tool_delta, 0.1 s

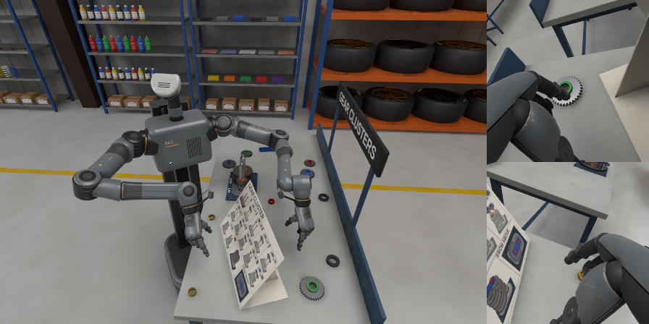R -148 877 679, 36 93 3, -11 8 -99, 63, tips 16 -8 123, 28 100 125, 6 44 75, -13 40 66. L 210 887 719, -25 97 5, -40 -15 90, 70, tips 17 13 122, 29 -104 124, 6 -44 74, -13 -40 66. Base. Camera 1881, 0 58 81, 100 0 0

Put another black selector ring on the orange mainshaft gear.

R500500500500500500499t500500500i500500500m500500500r500500499 L499469518505499482501t500501500i500498499m500500500r500500500 B500500500
